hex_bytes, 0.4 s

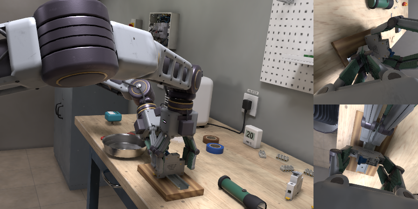R 75 341 801, -1 100 0, 90 1 44, 81. L 45 358 854, 32 69 -65, 30 -72 -62, 0. Camera 402, 2 22 97, 100 -9 0

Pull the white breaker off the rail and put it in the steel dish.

80A7FD73F8008008005B7800800800800800800FFF
